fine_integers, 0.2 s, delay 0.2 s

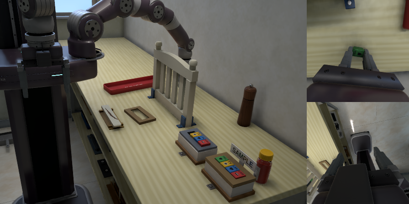R 348 23 264, 0 0 -100, 0 -100 0, 94. L -70 693 35, 0 0 -100, -96 28 0, 33. Base. Camera 1109 -11 568, -82 38 -42, 40 91 5
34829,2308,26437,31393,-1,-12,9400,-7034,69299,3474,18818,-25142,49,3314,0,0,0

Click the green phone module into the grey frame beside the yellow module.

34824,2290,26443,31396,-1,-19,9400,-6870,69279,9514,18816,-25146,42,42,1,0,1
